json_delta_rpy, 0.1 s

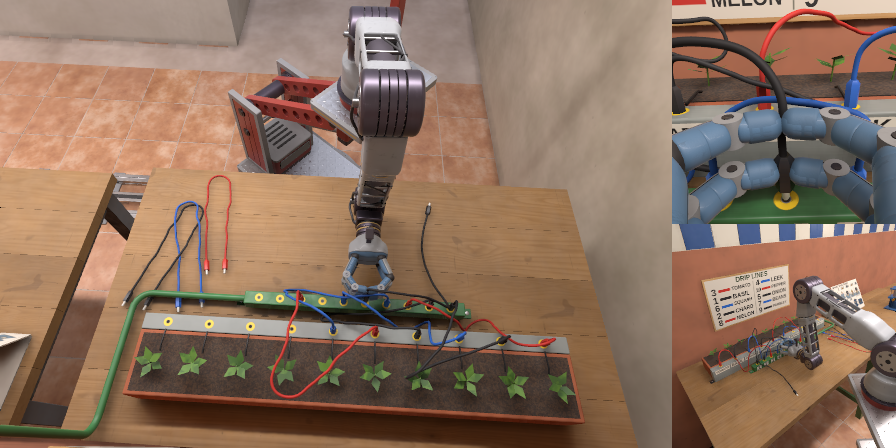R 664 -450 84, 64 -77 -1, -77 -64 -1, 0, tips 18 -8 129, 18 6 129, -18 10 132, -18 -11 131. Base. Camera 810 -716 939, -33 36 -87, 72 69 1

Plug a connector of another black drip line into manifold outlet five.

{"arm": {"position": {"x": 0.8, "y": -0.7, "z": -1.7}}}
